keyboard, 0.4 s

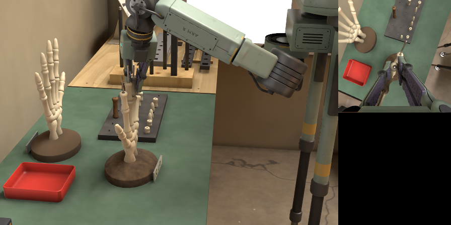R -89 445 1212, -14 94 32, 97 7 23, 15. Base. Camera 1491, 0 40 92, 100 -1 0

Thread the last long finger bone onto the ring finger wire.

> z10
